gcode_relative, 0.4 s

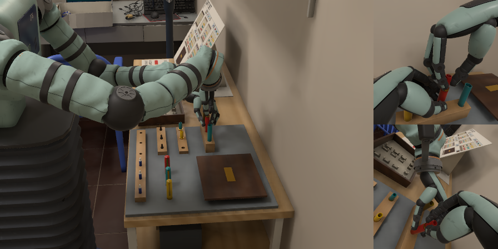R 550 -11 108, 0 -2 -100, 30 95 -2, 2, tips 12 31 104, 20 45 105, 5 47 104. L 551 -5 67, -1 -82 -58, -100 1 0, 7, tips 12 -30 105, 21 -49 106, 5 -50 105. Base. Camera 391 -1082 661, 8 87 -48, 100 -9 0

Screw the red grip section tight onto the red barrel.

T1 G91 G1 X-0.5 Y0.9 Z0.3 A0.0 B-0.1 C-45.2 S0.0
T2 G91 G1 X0.1 Y0.4 Z-0.1 A0.0 B0.0 C0.0 S0.0
T2 M100 (thumb) 1.2 -1.4 -0.6
T2 M100 (index) 0.2 1.0 -0.6
